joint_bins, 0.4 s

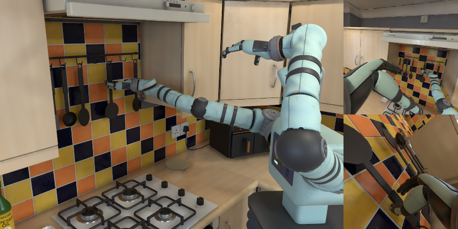R joints 98 26 96 36 163 41 -1, 746 -512 1476, 71 -69 14, 70 72 0, 31, tips 13 19 104, 17 61 105, 4 65 105. L joints 106 65 -16 116 -119 100 -105, 261 66 1641, 15 -86 -49, -96 0 -29, 81, tips 13 10 103, 18 -89 104, 3 -89 105. Torso joints 401. Camera 505 944 1707, -4 -96 -26, -100 4 0

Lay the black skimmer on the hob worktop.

128 131 129 122 128 125 129 96 128 128 128 128 126 128 128 125 128 128 128 128 128 128 128 128 255 128 128 128 128 128 128 128 128 128 128
